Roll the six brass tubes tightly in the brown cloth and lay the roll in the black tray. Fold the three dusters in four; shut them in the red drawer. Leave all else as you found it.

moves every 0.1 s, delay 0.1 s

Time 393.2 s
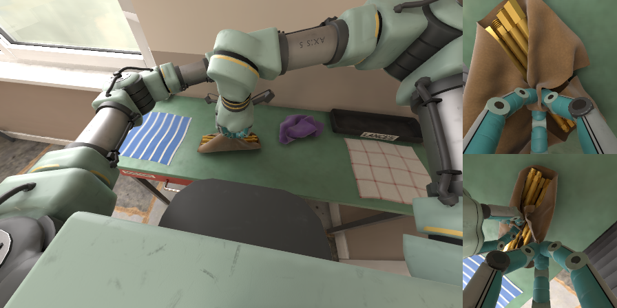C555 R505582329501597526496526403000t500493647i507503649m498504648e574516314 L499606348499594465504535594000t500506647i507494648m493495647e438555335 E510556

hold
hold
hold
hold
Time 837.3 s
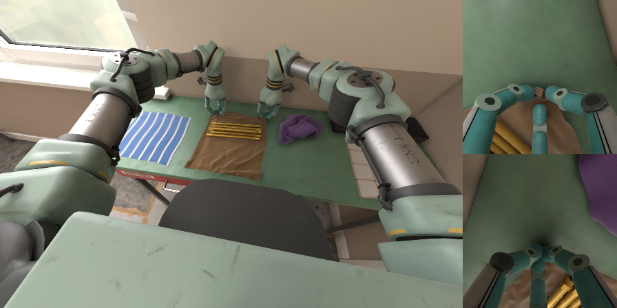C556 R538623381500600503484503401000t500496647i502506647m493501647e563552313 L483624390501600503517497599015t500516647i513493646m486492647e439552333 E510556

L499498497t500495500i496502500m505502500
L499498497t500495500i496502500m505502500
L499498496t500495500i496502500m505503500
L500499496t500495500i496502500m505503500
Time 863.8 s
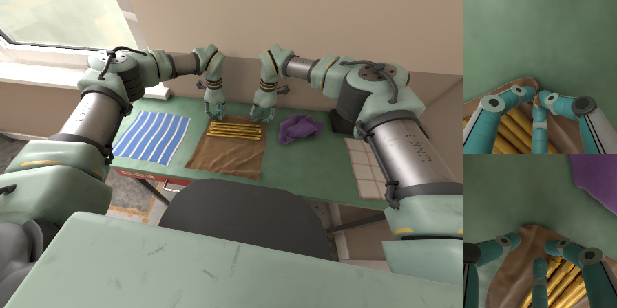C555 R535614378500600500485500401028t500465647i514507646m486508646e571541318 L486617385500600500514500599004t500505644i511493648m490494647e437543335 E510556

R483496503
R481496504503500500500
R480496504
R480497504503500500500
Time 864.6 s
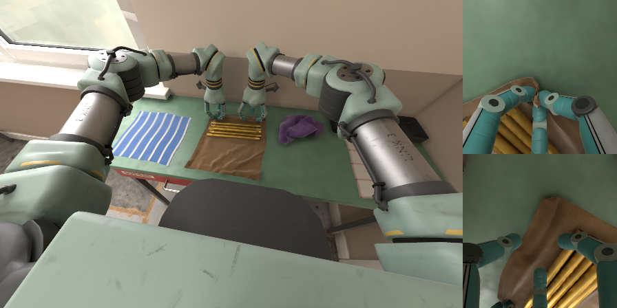C555 R523612381501600504487505401050t500467647i528516646m471517646e561542319 L486617385500600500514500599004t500505644i511493648m490494647e437543335 E510556

R484500502
R488504501
R493508499
R497509498
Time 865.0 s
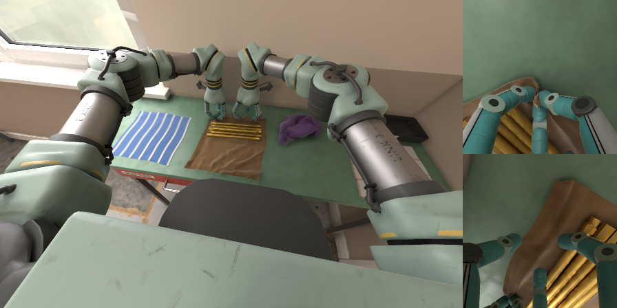C555 R518613383501600507487507401050t500467647i528516646m471517646e555542319 L486617385500600500514500599004t500505644i511493647m490494647e437543335 E510556

hold
hold
hold
hold
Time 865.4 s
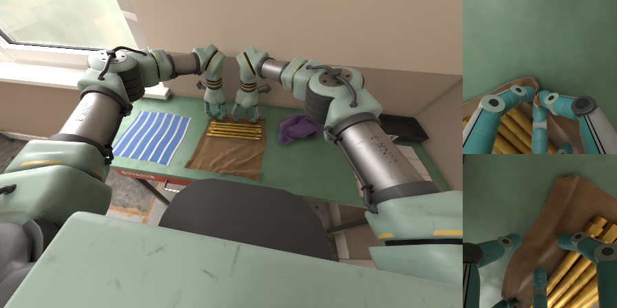C555 R518615383501600507487507401050t500467647i528516646m471517646e554544319 L486617385500600500514500599004t500505644i511493648m490494647e437543335 E510556

R501499496
R501500495
R501501493
R501501491
R500501490
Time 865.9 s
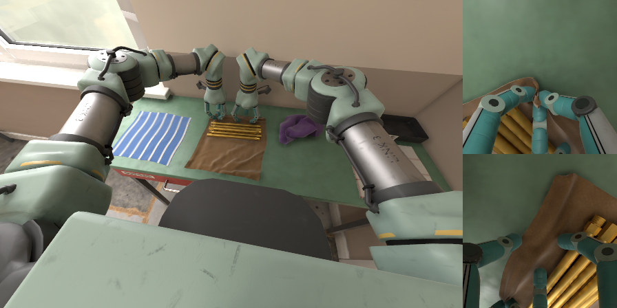C555 R517616382501600507487507401050t500467647i528516646m471517646e555544319 L486617385500600500514500599004t500505644i511493647m490494647e437543335 E510556

R500500489
R499499489
R500499489
R500499489
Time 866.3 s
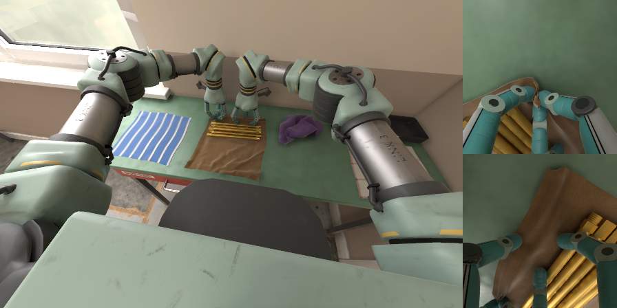C555 R517616379501600507487507401050t500467647i528516646m471517646e558543319 L486617385500600500514500599004t500505644i511493647m490494647e437543335 E510556

R499499488
R499499488
R499499488m500501501
R499499489
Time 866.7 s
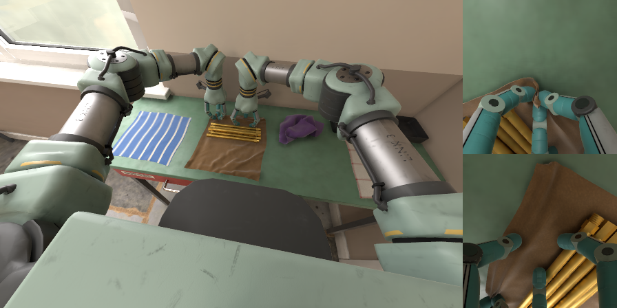C555 R517616376501600507487507401049t500467647i528516646m472516646e561542319 L486617385500600500514500599004t500505644i511493648m490494647e437543335 E510556

R499499489m499502501
R499499491
R500499492
Rm498503501
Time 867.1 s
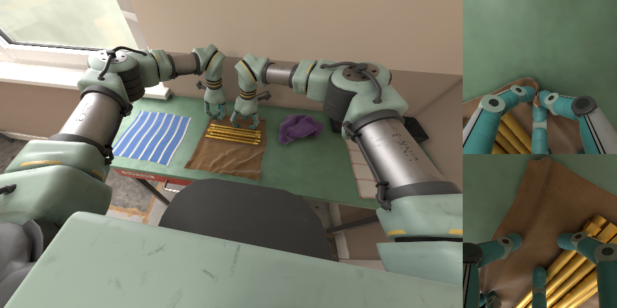C555 R516616373501600507487507401049t500467647i528516646m472515647e564541319 L486617385500600500514500599004t500505644i511493648m490494647e437543335 E510556

Rm498504501
hold
hold
Rm499503500
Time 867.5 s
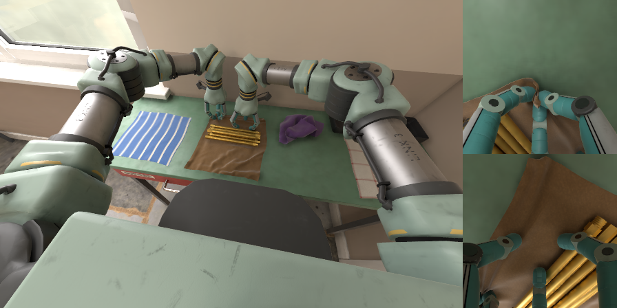C555 R517616372501600507487507401050t500467647i528516646m471516647e564541319 L486617385500600500514500599004t500505644i511493648m490494647e437543335 E510556

Rm499503500
R501497500
R502493502
R507491506
R514490509m500502500
R522492512499500501500m501499500
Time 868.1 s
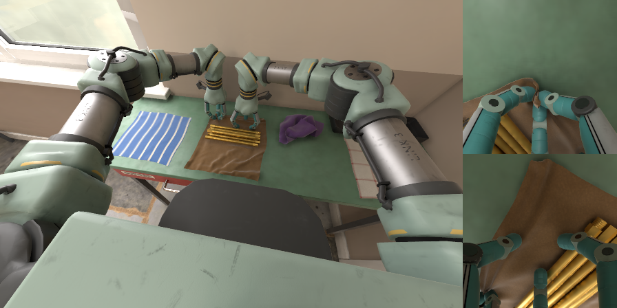C555 R517615373501600507487507401051t500467647i528516646m471519647e564541319 L486617385500600500514500599004t500505644i511493648m490494647e437543335 E510556

R528494513499501501500m501498500
R530496514498501501500
R531497513
R529497512498501500500
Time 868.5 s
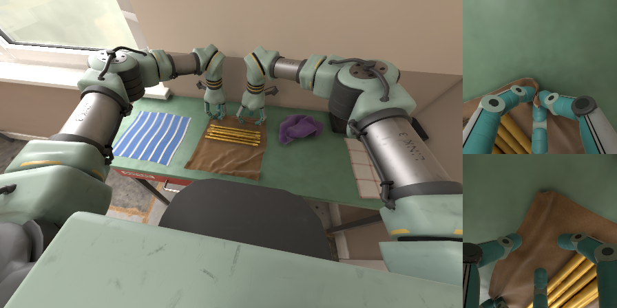C555 R524613377501600506487506401050t500467647i528516646m471517647e566540319 L486617385500600500514500599004t500505644i511493648m490494647e437544335 E510556

R525497510
R518497507
hold
hold
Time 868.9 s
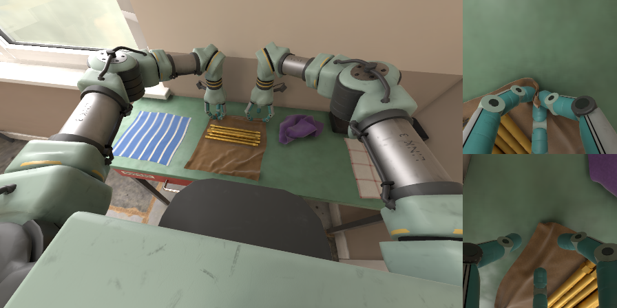C555 R532613382501600504486504401050t500467647i528516646m471517647e567541319 L486617385500600500514500599004t500505644i511493648m490494647e437543335 E510556

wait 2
R500500498
R500502498
R500505498
R500507498
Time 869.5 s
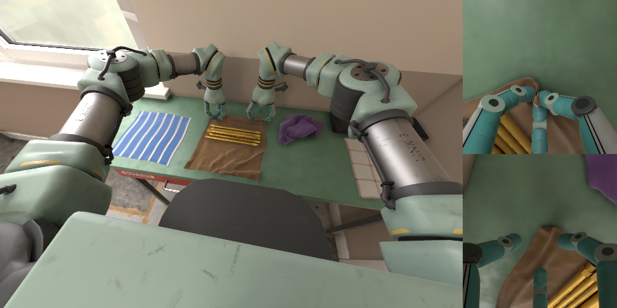C555 R533613382501600504486504401050t500467647i528516646m471517647e567541319 L486617385500600500514500599004t500505644i511493648m490494647e437543335 E510556

R500507497
R500507497
R500506497
R500506498
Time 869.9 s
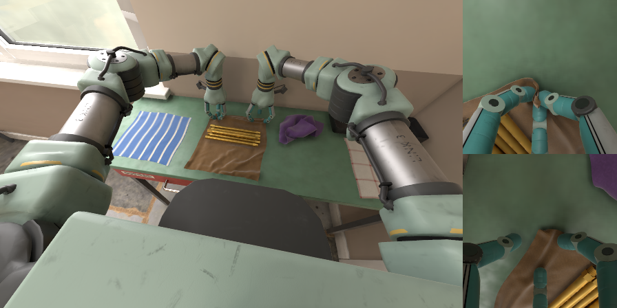C555 R533615382501600504486504401050t500467647i528516646m471517647e567543319 L486617385500600500514500599004t500505644i511493648m490494647e437543335 E510556

hold
hold
hold
R501500497t500504500i497498500m504497500
R500500497t500505500i496498500
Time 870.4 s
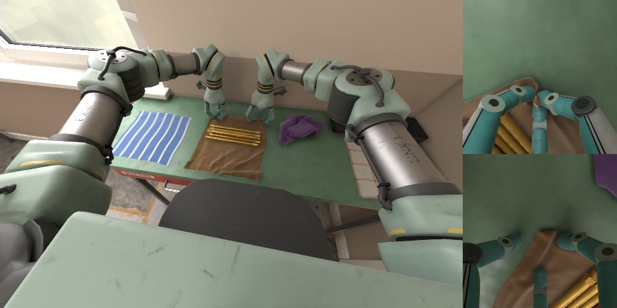C555 R533617382501600504486504401050t500467647i528516646m472517647e567544319 L486617385500600500514500599004t500505644i511493648m490494647e437544335 E510556

R500500496t500505500m504497500
Rt500505500i496498500m504498500
R500499496t500505500i496498500m504498500
R500499496t500505500m504498500
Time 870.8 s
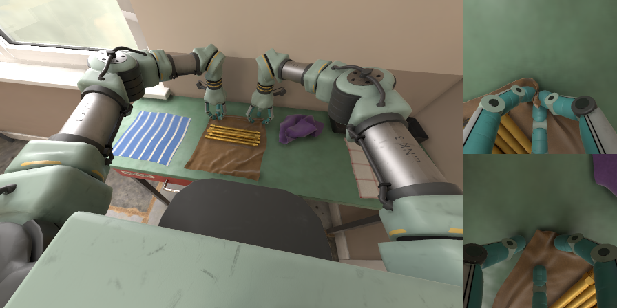C555 R532617381501600504486504401040t500472647i524514646m476514646e568544319 L486617385500600500514500599004t500505644i511493648m490494647e437544335 E510556

R499499496t500505500i497498500m504498500
R499499496t500505500i497498500m504498500 Lm502501499
R499499496t500505500i497498500m504498500
R500499496t500505500i497498500m504498500
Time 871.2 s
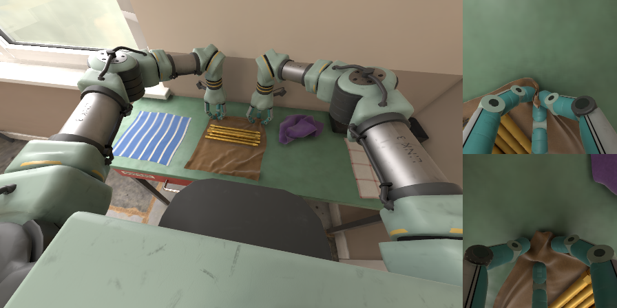C555 R532617380501600504486504401030t500479647i521512646m479511647e568543319 L486617385500600500514500599004t500505644i511493648m490494647e437544335 E510556

R500499496t500505500i496498500m505498500
R500499496t500505500m505498500
R500499496t500505500i496498501m505498500
R500499496t500505500i496498501m505498500
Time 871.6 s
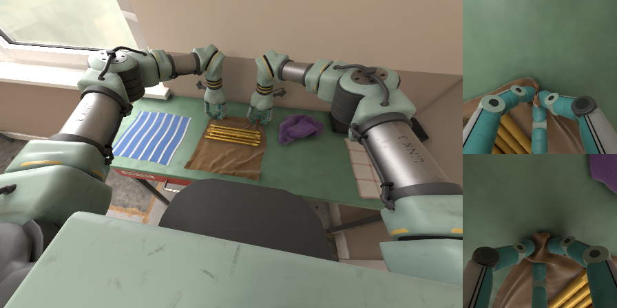C555 R532617380501600504486504401020t500485647i517509646m483509647e569543319 L486617385500600500514500599004t500505644i511493648m490494647e437544335 E510556

R500500496t500505500i496498500m506498499
R500500496t500505500i495497500m506498499
R500500496t500505500i495497500m506498499
R500499496t500505500i495498500m506498500
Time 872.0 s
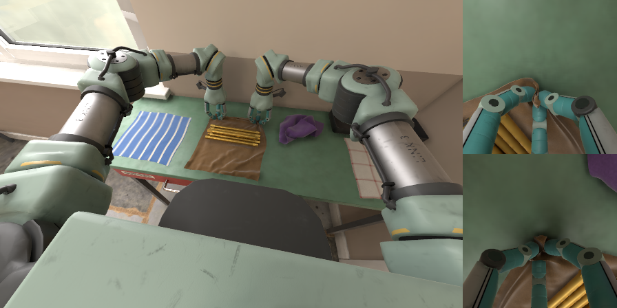C555 R531617379501600504486504401010t500491647i513507647m486507647e569543319 L486617385500600500514500599004t500505644i511493648m490494647e437544335 E510556

R500500496t500505500i495498500m506498500
R500500496t500506499i495497499m507498499
Rt500507499i494496499m506499499
Rt500508496i491494495m511496495
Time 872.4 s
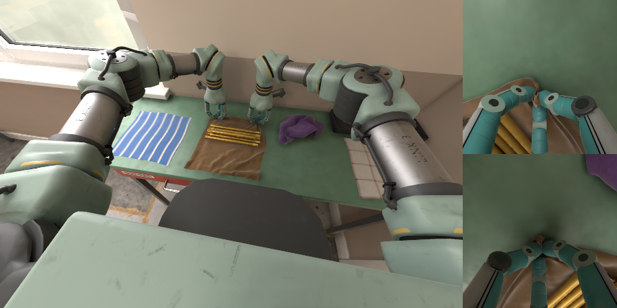C555 R531617378501600504486504401004t500494648i510506648m488505648e570542319 L486617385500600500514500599004t500505644i511493648m490494647e437544335 E510556

Rt500520488i476486483m526487483
Rt500531478i465479468m537480468
Rt500533475i462477463m540478463
hold
hold
hold
Ri463478464
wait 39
R501498498 L500498499501500500500
R500496496 L499495498502500500500
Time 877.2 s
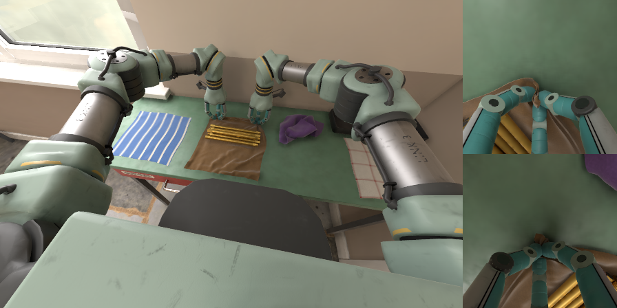C555 R531617378501600504486504401001t500495648i508506647m490505648e570542319 L486617385500600500514500599004t500505644i511493648m490494647e437544335 E510556

R500492494 L499491498503500500500
R500488493 L499487497
R500485492 L499485495502500500500
R500484491 L499485494
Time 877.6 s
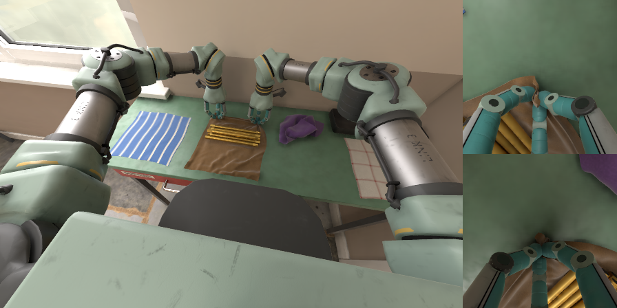C556 R528622372501600504483504401001t500495648i508506647m490505648e566548312 L483622381500600503517497599004t500504644i512493648m490494647e431549332 E510556

R499485490 L499485493501500500500
R499485489 L499486492
R499486489 L498487491
R499487488 L498488490
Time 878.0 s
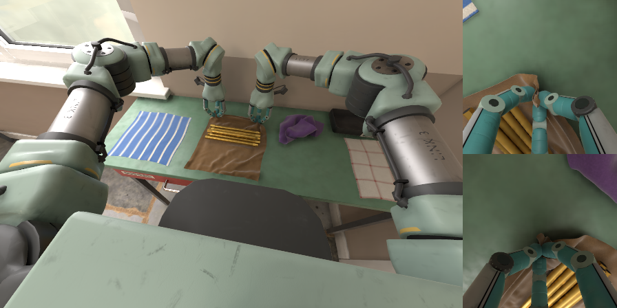C556 R527617369501600504483504401001t500495648i508506647m490505648e569545312 L482617379500600504517496598004t500504644i512493648m490494647e429547332 E510556

R499489489 L499490491
R500491491 L499491492
R500494494
hold
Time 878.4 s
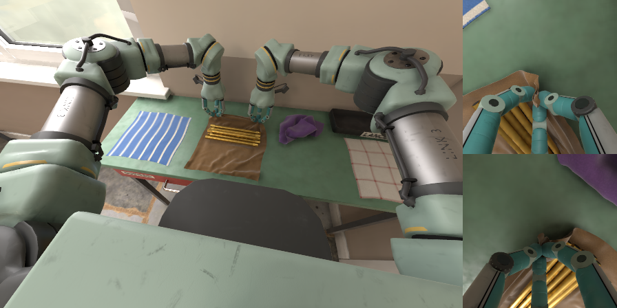C555 R530607371501600504486504401001t500495648i508506647m490505648e576535317 L485608381500600504515496599004t500504644i512493648m490494647e431537334 E510556

hold
hold
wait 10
R501498497 L500498497
R501497496 L500497496
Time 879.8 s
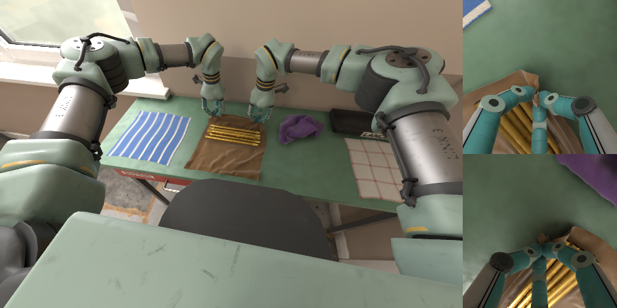C555 R530607371501600504486504401001t500495648i508506647m490505648e576534317 L485607380500600503515497599004t500504644i512493648m490494647e431537334 E510556

R501496494 L499496494
R500495493 L499494493
R500495492 L498494492
R500495492 L499494492
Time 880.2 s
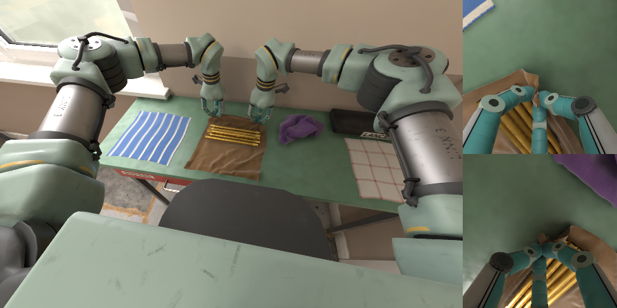C555 R530606370501600504486504401001t500495648i508506647m490505648e577534317 L485607379500600504514496599004t500504644i512493648m489493647e430537333 E510556

R500495492 L498494492
R500495491 L499494492
R500495491 L498494491
R500495491 L498495491
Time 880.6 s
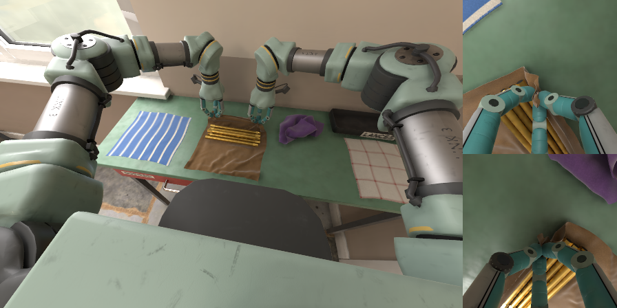C555 R530605368501600504486504401001t500495648i507506647m490505648e579533316 L484605377500600504515496599004t500504644i512493648m489493647e428535333 E510556

R500495491 L498495490
R500496491 L499495491
R500496491 L499495491
R500496491 L499494492
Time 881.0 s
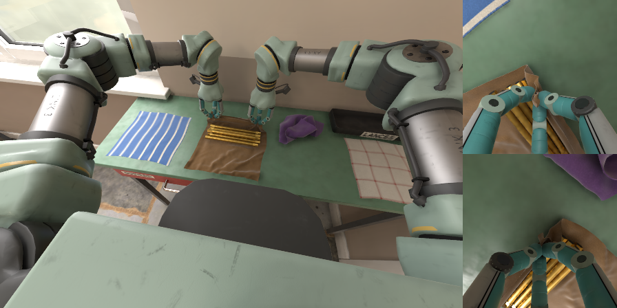C555 R529604365501600504486504401001t500495648i507506647m490505648e580531316 L484604374500600504515496599004t500504644i512492648m489493647e426535332 E510556

R500495492 L499494492
R501494492 L499493493
R501493493 L499492493
R501493493 L499492493
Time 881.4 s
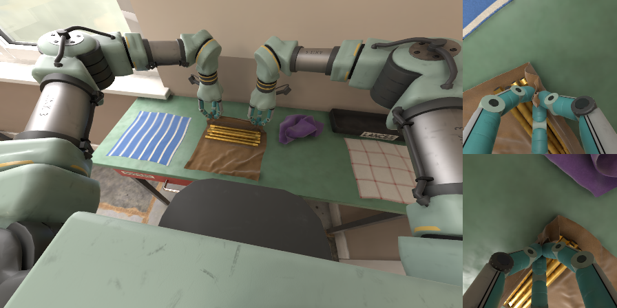C555 R529603363501600504486504401001t500495648i507506647m490505648e581530315 L483603372500600504515496599004t500504644i512492648m489493647e425534332 E510556

R500493493 L499491493
R500493493 L499492493
R500493494 L499493494
R501494495 L499495495
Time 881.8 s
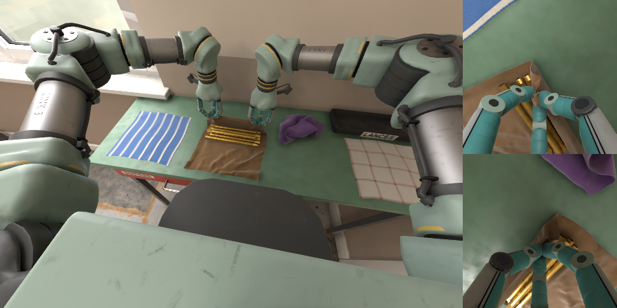C555 R529601361501600504486504401001t500495648i507506647m490505648e582529315 L483601370500600504514496599004t500504644i512492648m489493648e424532331 E510556

L499496496
hold
hold
L500498499
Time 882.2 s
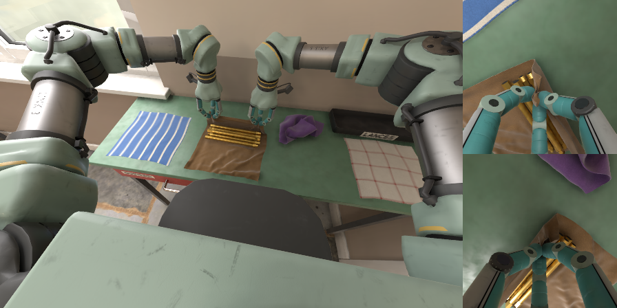C555 R529600361501600504486504401001t500495648i507506647m490505648e583528315 L483600369500600504515496599004t500504644i512492648m489493648e423532331 E510556

hold
hold
hold
hold
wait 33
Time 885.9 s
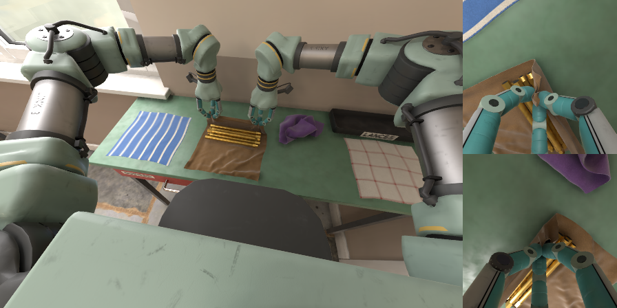C555 R529600360501600504486504401001t500495648i507507647m490505648e583528315 L483599369500600503515497599004t500504644i512492648m489493648e423531331 E510556

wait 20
R500498498 L500498498
L500497498
R500496497 L500495497
R500495496 L499494496
R501495496 L499493495
R501495496 L499493495
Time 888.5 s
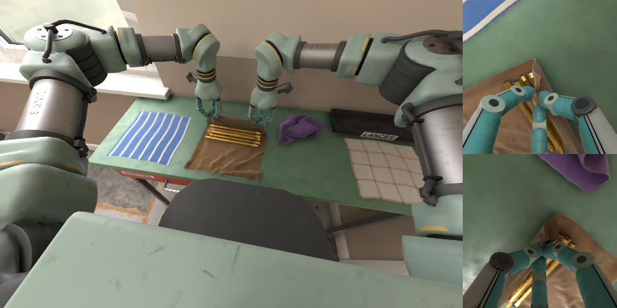C555 R529600360501600504486504401001t500495648i507507647m490505648e583528314 L483599369500600503515497599004t500504644i512492648m489493648e423531331 E510556

R501495496 L500493495
R500495496 L500494496
R500494496 L500494496
R500495496 L500494496
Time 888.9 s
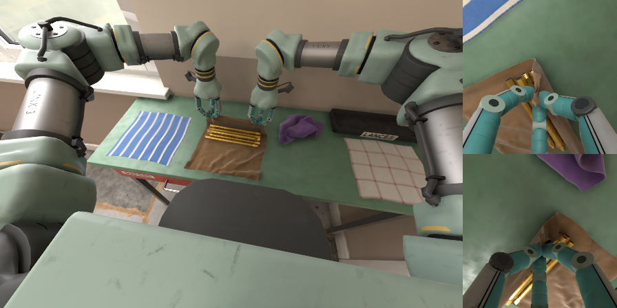C555 R529599359501600504486504401001t500495648i507507647m490505648e584527314 L483597368500600504515496599004t500504644i512492648m489493648e422530330 E510556

R501495496 L500494496
R501496496 L500495496
L500496497
hold
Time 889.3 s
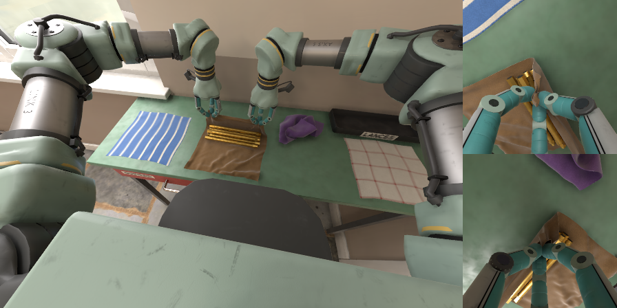C555 R529597358501600504486504401001t500495648i506507647m490505648e584526314 L483596367500600504514496599004t500504644i512492648m489493648e421529330 E510556

hold
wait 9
R501498498 L500498498
R500498497 L500497497
R500497495 L499497495
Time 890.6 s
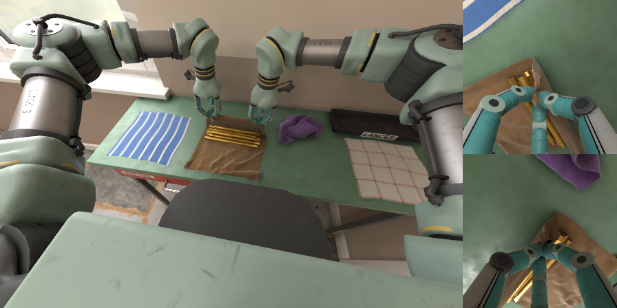C555 R529597358501600504486504401001t500495648i506507647m490505648e584526314 L483595367500600503515497599004t500504644i512492648m489493648e421529330 E510556

R500496493 L499496494
R500496492 L499496493
R500496492 L499495493
R500496492 L499495492
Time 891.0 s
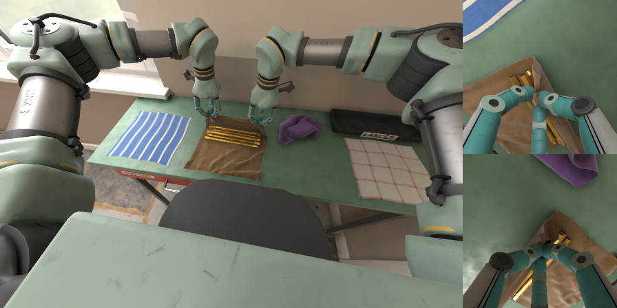C555 R529597357501600504486504401001t500495648i506507647m490505648e585525314 L482595365500600504515496599004t500504644i512492648m489493648e421529329 E510556

R500496493 L499495493
R500496492 L499496493
R500496493 L499496493
R500497493 L499496494
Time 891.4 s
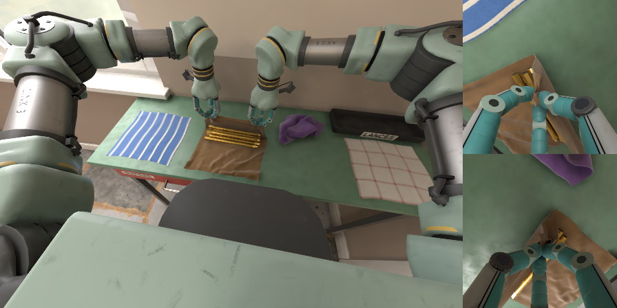C555 R528596355501600504486504401001t500495648i506507647m490505648e585525313 L482594364500600504514496599004t500504644i512492648m489493648e419528329 E510556

R500497495 L500496495
L500497496
hold
R501498498
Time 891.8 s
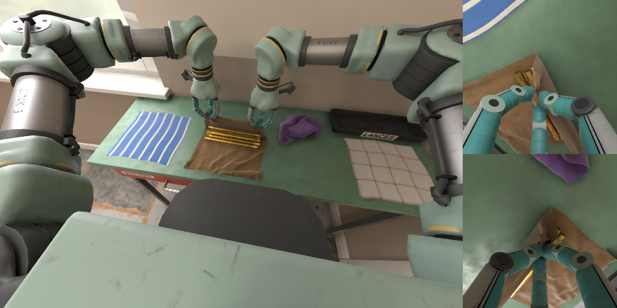C555 R528595353501600504486504401001t500495648i506507647m490505648e586524313 L482593362500600504515496599004t500504644i512492648m489493648e419528329 E510556

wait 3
R501498498 L500498498
R501498497 L500497497
R500497496 L500496496
R500496495 L500495495
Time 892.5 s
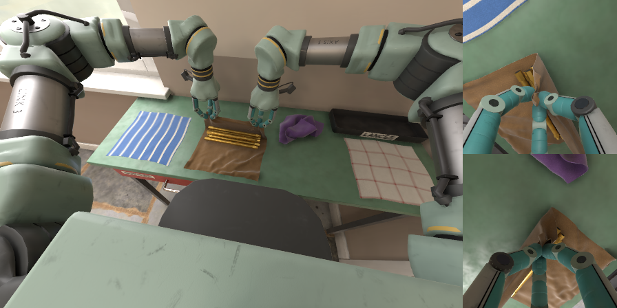C555 R528595353501600504486504401001t500495648i506507647m490505648e586524313 L482593362500600503515497599004t500504644i512492648m489493648e419527329 E510556

R500495494 L499495494
R500495494 L499494493
R500496493 L499494493
R500496494 L499494493
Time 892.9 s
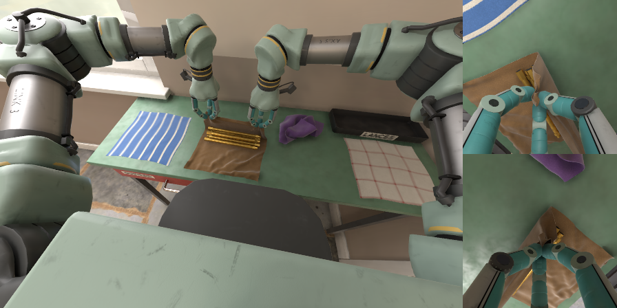C555 R528594352501600504486504401001t500495648i506507647m490505648e586523313 L481592360500600504514496599004t500504644i512492648m489493648e418527328 E510556

R500496494 L499494494
R500495494 L499494494
R500496494 L500495495
R500496495 L500496495
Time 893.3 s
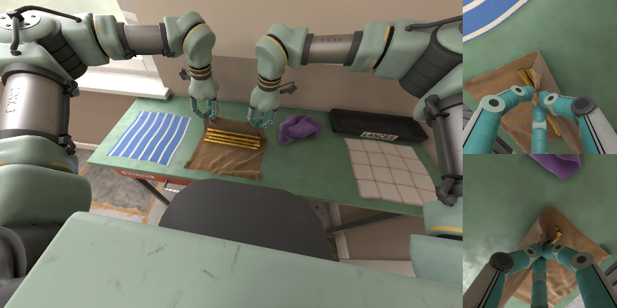C555 R528593350501600504486504401001t500495648i506507647m490505648e587523312 L481591359500600504515496599004t500504644i512492648m489493648e417526328 E510556

hold
hold
hold
L500498499
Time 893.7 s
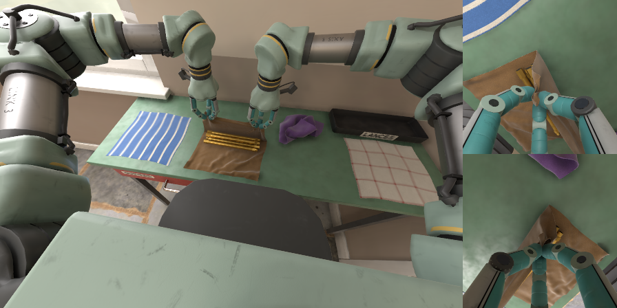C555 R527593350501600504486504401001t500495648i506507647m490505648e587522312 L481590358500600503515497599004t500504644i512492648m489493648e417526327 E510556

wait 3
R501500497 L500500497
R500501494501500500500 L500501494501500500500
R500503491502500500500 L499503491502500499500
R499503489 L498504488503500499500
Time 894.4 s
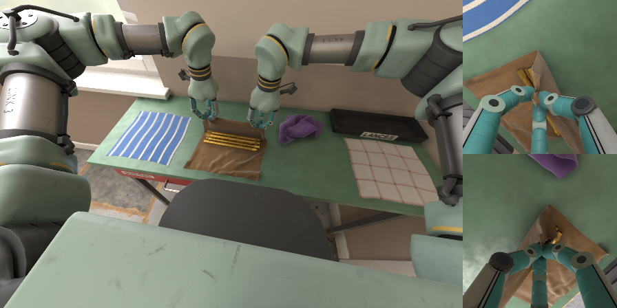C555 R527593349501600504486504401001t500495648i506507647m490505648e587522312 L481590357500600504514496599004t500504644i512492648m489493648e416526327 E510556

R499504487503500500500 L498505486504500499500
R499504486503500500500 L498505485
R499505486503500499500 L498506486504500500500
R499505486503500499500 L498506486503500500500
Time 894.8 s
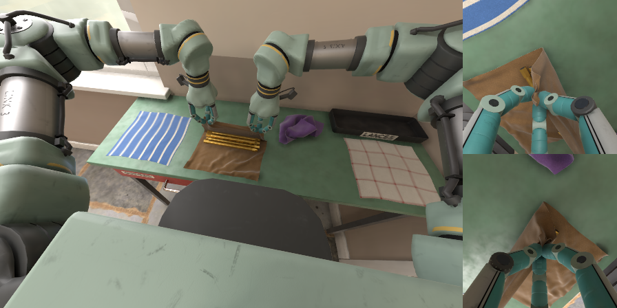C555 R527595346501600507486507401001t500495648i506507647m490505648e589523312 L481592353501600508514492599004t500504644i512492648m489493647e414527326 E510556

R499506487503500499500 L498507486504500500500
R498506487503500500500 L498507486504500499500
R499506487503500500500 L498507486504500499500
R499506487503500500500 L499508487504500499500
